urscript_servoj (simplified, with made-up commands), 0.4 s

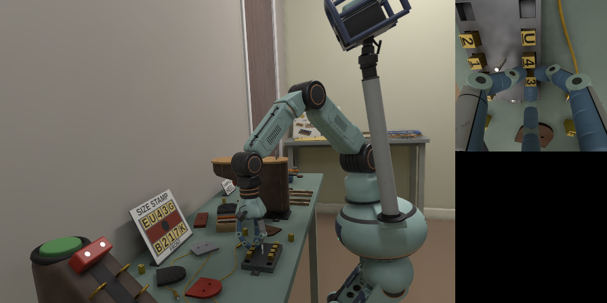R joints -50 34 89 -3 50 89, 333 444 34, -3 7 -100, 79 -61 -7, 12, tips 0 -15 146, 12 6 146, -13 7 146. Torso joints 276. Base. Camera 130 1334 485, 28 -95 -17, -96 -27 -8
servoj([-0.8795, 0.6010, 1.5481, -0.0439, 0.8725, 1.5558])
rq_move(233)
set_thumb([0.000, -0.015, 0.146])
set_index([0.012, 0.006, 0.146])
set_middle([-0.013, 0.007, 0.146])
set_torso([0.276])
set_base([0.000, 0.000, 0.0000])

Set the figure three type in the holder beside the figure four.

servoj([-0.8795, 0.5993, 1.5482, -0.0438, 0.8740, 1.5555])
rq_move(227)
set_thumb([0.000, -0.017, 0.146])
set_index([0.014, 0.007, 0.146])
set_middle([-0.015, 0.008, 0.146])
set_base([0.000, 0.000, -0.0001])
